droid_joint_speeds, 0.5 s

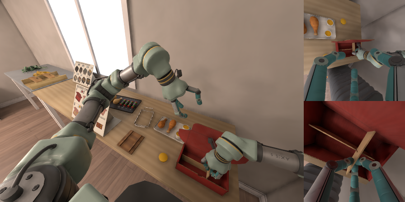R joints 85 27 -105 112 -132 90 -27, 445 -88 88, 8 0 -100, -2 -100 0, 0, tips 0 -10 146, 6 5 146, -6 4 146. L joints 85 40 -51 120 -123 109 -15, 467 91 390, 29 -50 -82, 41 -71 57, 64, tips 0 53 147, 29 -17 147, -29 -17 147. Torso joints 461. Base. Head 30 35. Camera 103 45 663, 71 41 -58, 50 -87 0

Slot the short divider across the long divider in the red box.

[-0.05, -0.01, -0.02, -0.02, -0.04, -0.03, 0.01, 1.00, 0.000, 0.000, 0.000, 0.000, 0.000, 0.000, 0.000, 0.000, 0.000, 0.00, 0.00, 0.00, 0.00, 0.00, 0.00, 0.00, 0.55, 0.000, 0.000, 0.000, 0.000, 0.000, 0.000, 0.000, 0.000, 0.000, 0.000, 0.000, 0.000, 0.000, 0.00, 0.00]
